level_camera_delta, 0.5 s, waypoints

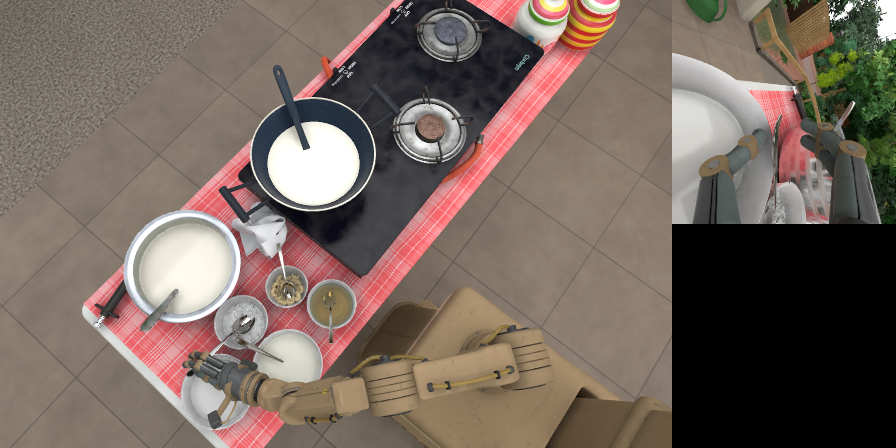R -249 986 23, -88 38 27, -22 -85 48, 33, tips 0 -24 122, 10 23 123, -10 23 123. Camera 1817, 2 95 31, 100 -2 0

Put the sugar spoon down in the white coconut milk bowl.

R545451480500500500499i500500500m500500500
